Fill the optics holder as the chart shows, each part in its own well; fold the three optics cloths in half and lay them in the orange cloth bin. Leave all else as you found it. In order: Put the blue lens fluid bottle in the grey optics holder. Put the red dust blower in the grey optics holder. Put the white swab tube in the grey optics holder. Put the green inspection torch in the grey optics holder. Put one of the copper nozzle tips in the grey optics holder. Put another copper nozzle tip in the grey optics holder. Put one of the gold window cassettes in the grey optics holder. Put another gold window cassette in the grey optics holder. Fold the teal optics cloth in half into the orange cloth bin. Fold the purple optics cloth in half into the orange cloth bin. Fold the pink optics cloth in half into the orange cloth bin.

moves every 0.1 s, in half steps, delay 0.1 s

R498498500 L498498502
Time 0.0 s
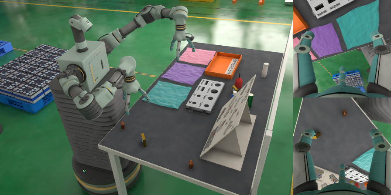C536 R464705525500600500533500594142t500418647i571541647m429541647e422666472 L537681617500600500467500406142t500582647i571459647m429459647e490634669

B499501498
B498503494
B496507487
B494511481
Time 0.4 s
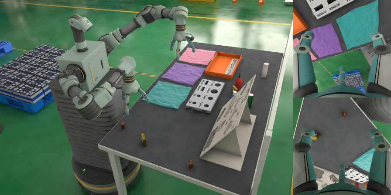C536 R462705524500600500535500594142t500418647i571541647m429541647e419666473 L537681615500600500465500406142t500582647i571459647m429459647e491634669

B492515474
R498496506 B490518468
B489522462
B487525456
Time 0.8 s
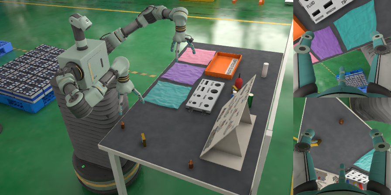C536 R453705526500600500543500590142t500418647i571541647m429541647e406666479 L536681610500600500457500410142t500582647i571459647m429459647e496634667

L498498502 B485528450
B484531445
B483534441
B482537436
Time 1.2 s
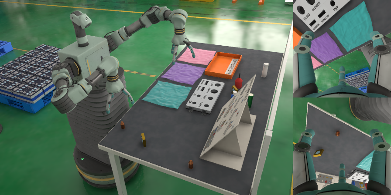C536 R438705531500600500557500582142t500418647i571541647m429541647e384666492 L533681600500600500443500418142t500582647i571459647m429459647e502634663

B480540431
B479542427
B479543424
B478545422
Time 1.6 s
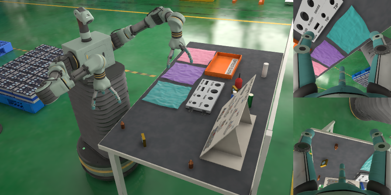C536 R419705541500600500573500568142t500418647i571541647m429541647e358666514 L527681588500600500427500432142t500582647i571459647m429459647e510634656

B478547419
B477548417
B477549415
B476550414
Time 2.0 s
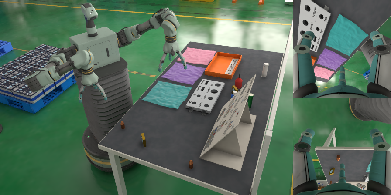C536 R401705557500600500588500548142t500418647i571541647m429541647e335666546 L517681576500600500412500452142t500582647i571459647m429459647e518634646

B476550413
B476550413
B477550414
B477549415
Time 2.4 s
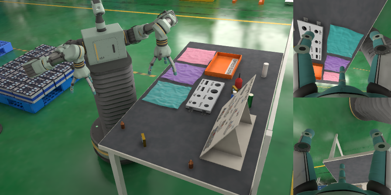C536 R388705575500600500596500527142t500418647i571541647m429541647e323666574 L506681568500600500404500473142t500582647i571459647m429459647e521634637

B477548416
B477547418
B478546421
B479544424
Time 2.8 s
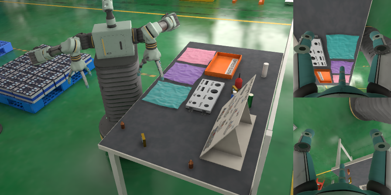C536 R380705597500600500600500502142t500418647i571541647m429541647e316666613 L492681561500600500400500498142t500582647i571459647m429459647e524634625

B479542427
B480540430
B481538434
B483535439
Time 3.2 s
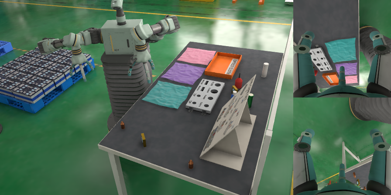C536 R377705621500600500598500478142t500418647i571541647m429541647e320666656 L477681559500600500402500521142t500582647i571459647m429459647e523634611

B484532444
B485529449
B486525455
B488522461
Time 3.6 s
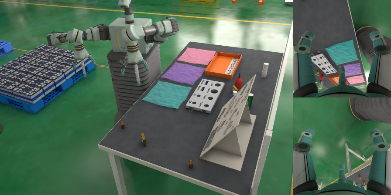C536 R378705635500600500593500464142t500418647i571541647m429541647e327666679 L467681559500600500407500536142t500582647i571459647m429459647e520634604

B490519467
B492516472
B494512479
B496508485
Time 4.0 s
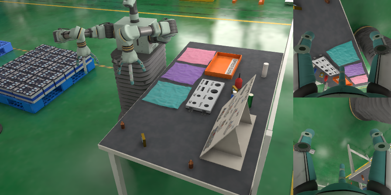C536 R379705644500600500590500456142t500418647i571541647m429541647e332666692 L462681560500600500410500544142t500582647i571459647m429459647e519634600

B497504492
hold
hold
hold
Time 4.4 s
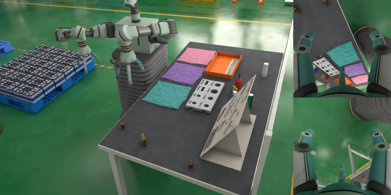C536 R379705645500600500589500454142t500418647i571541647m429541647e333666694 L461681560500600500411500545142t500582647i571459647m429459647e519634600

hold
hold
hold
hold
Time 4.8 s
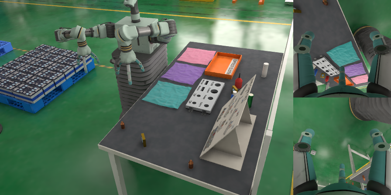C536 R379705645500600500589500454142t500418647i571541647m429541647e333666694 L461681560500600500411500545142t500582647i571459647m429459647e519634600

L510498504500496500500t500497500i497502500m503502500
L522500506500490500500t500488500i490506500m510506500
L538502508500480500500t500488500i490506500m510506500
L554504508500474500500t500490500i490505500m510505500
L568506511500466500500t500493500i490505500m509505500
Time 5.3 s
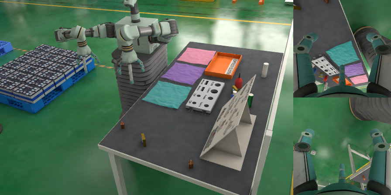C536 R379705645500600500589500454142t500418647i571541647m429541647e333666694 L464681561500600500408500540125t500571647i561465647m439465647e523634600

L580508513500460500500t500494500i490506500m510506500
L586510515500456500500t500495500i491506500m509506500
L590510515500454500500t500494500i491506500m509506500
L590510515500452500500t500493500i490506500m510506500
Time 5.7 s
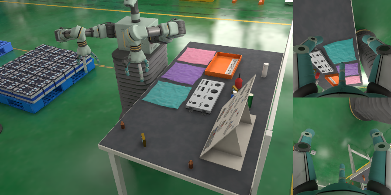C536 R379705645500600500589500454142t500418647i571541647m429541647e333666694 L476683562500600500402500519104t500563647i550471647m449471647e536636601

L590508515500452500500t500492500i490506500m510505500
L590508515500454500500t500492500i490506500m510505500
L590508515500454500500t500492500i495502500m509505500
L590510517500454500500t500492500i495502500m504503500
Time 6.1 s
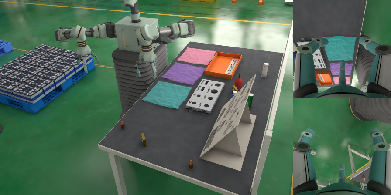C536 R380705645500600500589500454142t500418647i571541647m429541647e333666694 L491685564500600500400500494080t500554647i539478647m461477647e549639605

L590508517500452500500t500492500i496502500m504502500
L590508517500454500500t500497500i499501500m502501500
L588508515500454500500t500494499i490506498m511506498
L588508515500454498500t500497500i499501500m501500500
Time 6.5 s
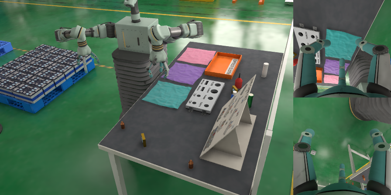C536 R380705645500600500589500454142t500418647i571541647m429541647e333666694 L505686566499600500405499469069t500546647i536479647m465480647e561643610

L588510515500454498500t500495500
L588508515500452498500t500496500
L590508515500452500500t500497500
L590508515500454500500m499500500
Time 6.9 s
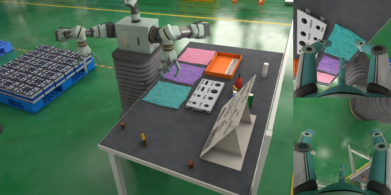C536 R380705645500600500589500454142t500418647i571541647m429541647e333666694 L519688568500600500416500445064t500541647i534480647m466480647e571648615

L590508517500454500500
L588508517500454500500
L588508515500454500500
L588510513500454498500
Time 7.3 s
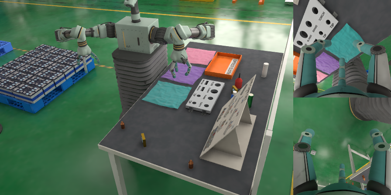C536 R380705645500600500589500454142t500418647i571541647m429541647e333666694 L533690570499600500433499426063t500540647i534480647m466480647e579653621

L588510513500454498500
L586512511500452498500
L586512509500452500500
L586514505500454500500
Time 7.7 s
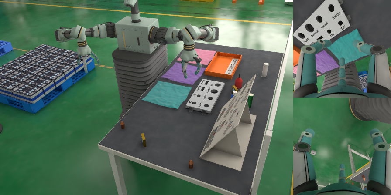C536 R380705645500600500589500454142t500418647i571541647m429541647e333666694 L547692571500600500454500411063t500540647i534480647m466480647e585659626

L586514503500454500500
L586516501502454500500
L588516499500454498500
L592520497500454498500
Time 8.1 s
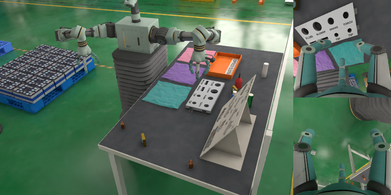C536 R380705645500600500589500454142t500418647i571541647m429541647e333666694 L561695571499600500478500403063t500540647i534480647m466480647e589665630

L598524493500452498500
L602528489500452500500
L604530485500452500500
L602530481500454498500
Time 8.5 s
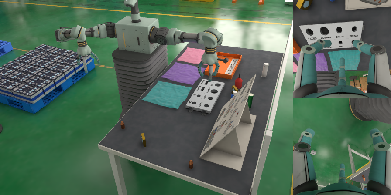C536 R380705645500600500589500454142t500418647i571541647m429541647e333666694 L574698569499600500500500400063t500540647i534480647m466480647e590669631

L602532477500454498500
L600534475500454498500
L598534473500454498500
L590532473498458498500
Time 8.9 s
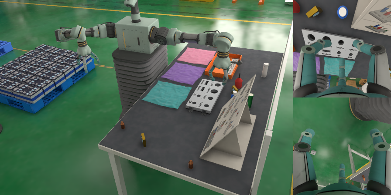C536 R380705645500600500589500454142t500418647i571541647m429541647e333666694 L592705565499600501528501404063t500540647i534480647m466480647e590669630

L580528475498462498500
L564522481498470498500
L550516484498476498500
L536510490498482500500
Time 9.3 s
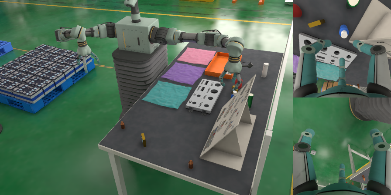C536 R380705645500600500589500454142t500418647i571541647m429541647e333666694 L605710560500600500547501412063t500540647i534480647m466480647e586666626

L524506494498488500500
L514502498
hold
hold
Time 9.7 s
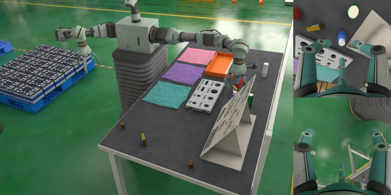C536 R380705645500600500589500454142t500418647i571541647m429541647e333666694 L609712559499600500553500415063t500540647i534480647m466480647e585665624

hold
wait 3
L498494506
L498492510
hold
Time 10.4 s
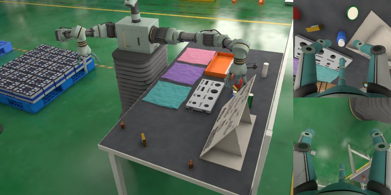C536 R380705645500600500589500454142t500418647i571541647m429541647e333666694 L609711558500600500553500415063t500540647i534480647m466480647e585665624

hold
hold
hold
L498504504
L498514504
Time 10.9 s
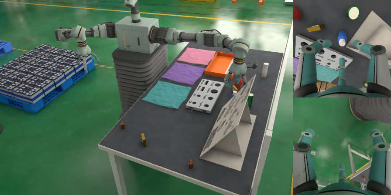C536 R380705645500600500589500454142t500418647i571541647m429541647e333666694 L609711559500600500553500415063t500540647i534480647m466480647e585665625

L498530504
L498542504
L498556504500498500500
L500566504
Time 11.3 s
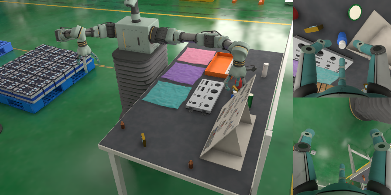C536 R380705645500600500589500454142t500418647i571541647m429541647e333666694 L609718559500600500553500415063t500540647i534480647m466480647e586668626

L500566504
L500560504500500500500
L498550504
L498538504
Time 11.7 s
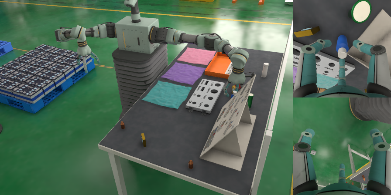C536 R380705645500600500589500454142t500418647i571541647m429541647e333666694 L609728559500600500553500415063t500540647i534480647m466480647e587672626

L498526502
L500516502
L500508502500500498500
L498502504
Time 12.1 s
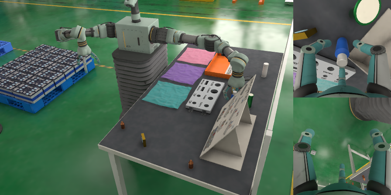C536 R380705645500600500589500454142t500418647i571541647m429541647e333666694 L609732559500600500553500415063t500540647i534480647m466480647e587673626

hold
hold
hold
Lt500496500i496502500m504502500
Lt500495500i495503500m505503500
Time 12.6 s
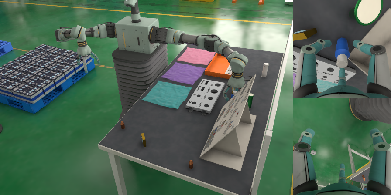C536 R380705645500600500589500454142t500418647i571541647m429541647e333666694 L609733559501600500553500415062t500539647i534480647m466480647e587673626

Lt500495500
Lt500495500i495503500m505503500
Lt500495500i495503500m505503500
Lt500495500i495503500m505503500
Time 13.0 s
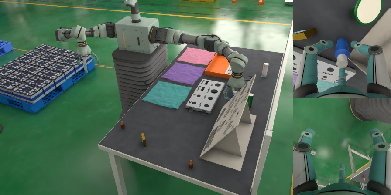C536 R380705645500600500589500454142t500418647i571541647m429541647e333666694 L609733559501600500553500415048t500532647i528484647m472484647e587673626

Lt500495500i495503500m505503500
Lt500495500i495503500m505503500
Lt500495500i495503500m505503500
Lt500495500i495503500m505503500
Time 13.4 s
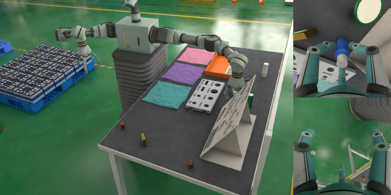C536 R380705645500600500589500454142t500418647i571541647m429541647e333666694 L609733559501600500553500415036t500526647i522487647m478487647e587673626

Lt500495500i495503500m505503500
Lt500499499i498501499m502501499
Lt500495497i492504496m508504496
Lt500490496i486508493m514508493
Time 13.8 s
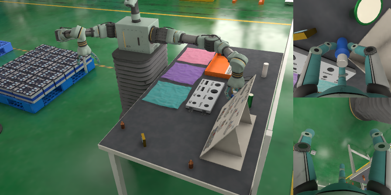C536 R380705645500600500589500454142t500418647i571541647m429541647e333666694 L609733559501600500553500415032t500525646i520488647m480488647e587673626

Lt500486495i483510491m517510491
hold
hold
Lt500488495
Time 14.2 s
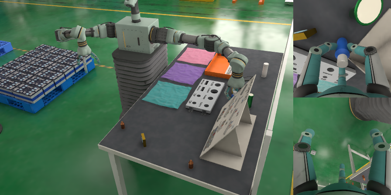C536 R380705645500600500589500454142t500418647i571541647m429541647e333666694 L609733559501600500553500415029t500523646i520489646m481489646e587673626

hold
L500488504
L500478504
L498462504
L498446504
L496430510
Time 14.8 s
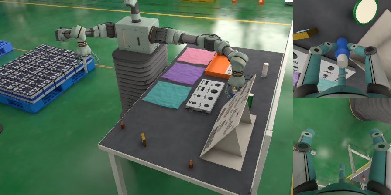C536 R380705645500600500589500454142t500418647i571541647m429541647e333666694 L609729559501600500553500415029t500523646i520489646m481489646e587672626

L494420522
L488426544
L481446570
L475468588
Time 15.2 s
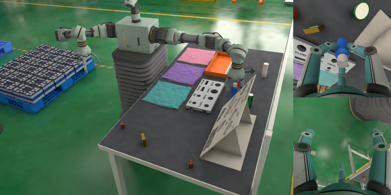C536 R380705645500600500589500454142t500418647i571541647m429541647e333666694 L607718564501600500553500415029t500523646i520489646m481489646e591673631

L471486598
L471492600
L473494604
L473492606
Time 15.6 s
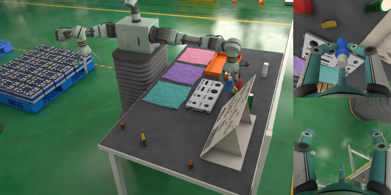C536 R380705645500600500589500454142t500418647i571541647m429541647e333666694 L603717577500600500553500415029t500523646i520489646m481489646e596682640

L473494608e531510592
L473494606e527504594
L473496606i483508492e525494598
L473504596e519496590
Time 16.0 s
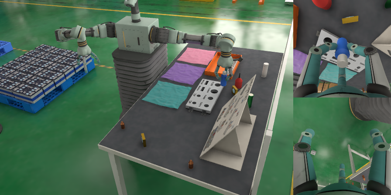C536 R380705645500600500589500454142t500418647i571541647m429541647e333666694 L599716595501600500553499415029t500523646i520489646m481489646e602685660

L477516582e513502578
L481526560e507508558
L490532538e504510540
L494532520e502506524
